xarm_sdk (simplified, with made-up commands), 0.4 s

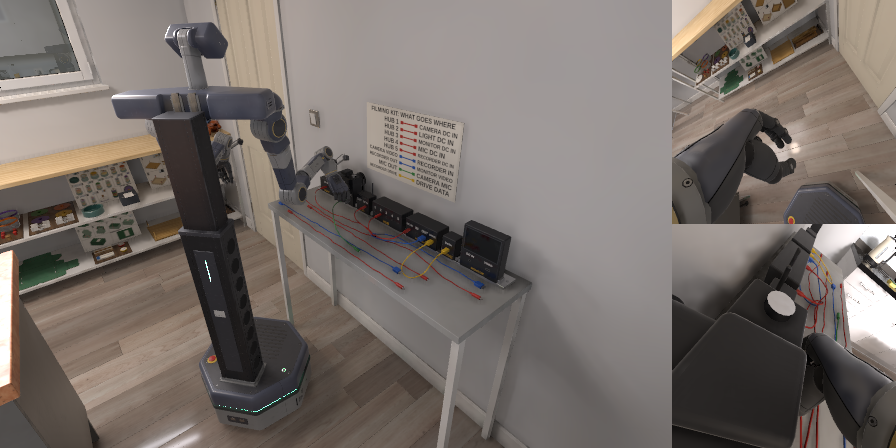R 388 -396 41, 13 -2 -99, -72 -69 -8, 0, tips 16 41 105, 18 60 108, 6 45 63, -10 43 56, -22 42 51. L 424 191 109, -4 -22 -97, -46 -86 21, 23, tips 15 -28 124, 23 -66 125, 6 -66 125, -10 -40 66, -21 -39 60. Base. Camera -1171 -741 835, 84 21 -49, 21 -98 -5
right.set_servo_cartesian([387.6, -396.4, 40.6, -175.4, -5.8, -46.8])
right.set_gripper_position(0)
right.move_thumb(16.1, 40.7, 104.8)
right.move_index(18.1, 60.2, 107.6)
right.move_middle(6.0, 45.2, 62.9)
right.move_ring(-10.1, 42.9, 55.8)
right.move_little(-22.0, 41.6, 50.6)
left.set_servo_cartesian([423.7, 191.1, 109.3, 167.7, -4.1, -27.5])
left.set_gripper_position(201)
left.move_thumb(14.7, -28.0, 124.1)
left.move_index(23.2, -65.6, 125.4)
left.move_middle(6.2, -65.9, 125.3)
left.move_ring(-9.8, -40.1, 66.1)
left.move_little(-21.0, -38.6, 60.0)
base.move(0.0, 0.0, 0.0)

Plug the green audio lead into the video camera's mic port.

right.set_servo_cartesian([403.7, -408.9, 41.5, -175.4, -7.6, -48.2])
right.move_thumb(22.4, 65.7, 83.8)
right.move_index(25.6, 31.4, 85.4)
right.move_middle(6.0, 44.4, 62.5)
right.move_ring(-10.4, 42.3, 56.1)
right.move_little(-21.5, 41.7, 50.9)
left.set_servo_cartesian([425.0, 190.5, 109.0, 167.7, -3.9, -27.5])
left.move_thumb(14.9, -28.2, 124.1)
left.move_middle(6.0, -66.4, 125.1)
left.move_ring(-9.8, -40.1, 65.7)
left.move_little(-20.8, -38.6, 60.0)
base.move(-0.1, 0.1, 0.0)
